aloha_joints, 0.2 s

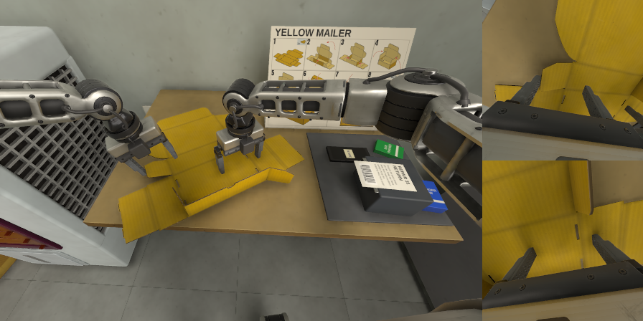R joints 79 17 -96 79 -99 78 -140, 479 -43 15, 1 0 -100, 39 -92 0, 109. L joints 96 44 -115 97 -85 57 -107, 473 179 45, 9 -18 -98, 38 -90 20, 82. Torso joints 463. Base. Head -6 50. Camera 113 -7 452, 64 -7 -76, -11 -99 0
[1.679, 0.765, -2.015, 1.694, -1.477, 1.001, -1.859, 0.74, 1.382, 0.290, -1.682, 1.371, -1.724, 1.366, -2.438, 0.99, 0.463, 0.000, 0.000, 0.000, -0.106, 0.873]

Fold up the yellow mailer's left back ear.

[1.676, 0.795, -1.965, 1.708, -1.440, 0.948, -1.889, 0.73, 1.355, 0.268, -1.709, 1.341, -1.744, 1.352, -2.445, 1.00, 0.462, 0.000, 0.000, 0.000, -0.107, 0.872]
